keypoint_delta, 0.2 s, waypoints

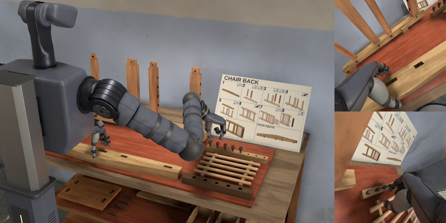R 203 900 1597, 9 99 -10, 95 -5 31, 14, tips 15 27 124, 15 67 126, 6 43 74, -10 40 66, -22 40 60. L -296 931 1565, 8 100 -3, -42 0 -91, 88, tips 15 4 124, 21 -98 125, 4 -98 125, -13 -99 122, -28 -98 106. Base. Camera 1000, 0 43 90, 100 1 0

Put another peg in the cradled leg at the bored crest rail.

R541500498536485452523485459t500499500i500499500m500500500r500501499l500500500 L500500501498500494502500502t500501500i500501500m500500500r500500500l500499500 B500500500
